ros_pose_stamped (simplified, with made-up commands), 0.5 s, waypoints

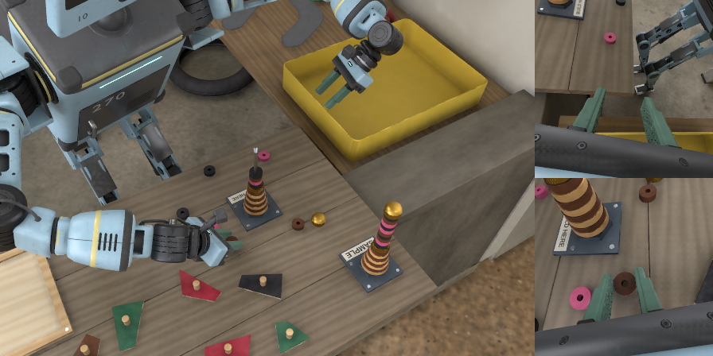R 569 -40 24, 0 71 -71, 100 1 0, 28. L 443 389 116, -27 -65 -71, -93 37 1, 48. Base. Camera 1081 -413 1033, -46 43 -78, 67 74 1
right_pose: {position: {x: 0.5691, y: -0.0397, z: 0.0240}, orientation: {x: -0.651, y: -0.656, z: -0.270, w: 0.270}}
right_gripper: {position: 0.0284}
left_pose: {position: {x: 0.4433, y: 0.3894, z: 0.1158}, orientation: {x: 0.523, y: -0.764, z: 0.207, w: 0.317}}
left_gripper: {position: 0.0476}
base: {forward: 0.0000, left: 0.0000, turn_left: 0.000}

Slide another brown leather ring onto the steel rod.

right_pose: {position: {x: 0.5395, y: 0.0035, z: 0.2133}, orientation: {x: -0.651, y: -0.656, z: -0.270, w: 0.270}}
right_gripper: {position: 0.0193}
left_pose: {position: {x: 0.4429, y: 0.3896, z: 0.1160}, orientation: {x: 0.523, y: -0.764, z: 0.207, w: 0.317}}
